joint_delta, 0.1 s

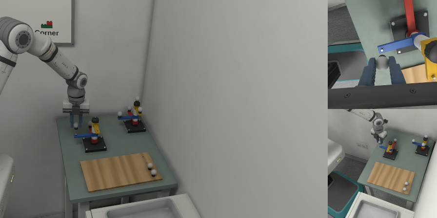R joints -49 28 109 0 44 139, 393 377 132, 0 0 -100, 100 -1 0, 23. Torso joints 492. Camera 438 -899 968, 23 84 -49, 97 -18 14

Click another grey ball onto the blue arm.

R498510499500491502477
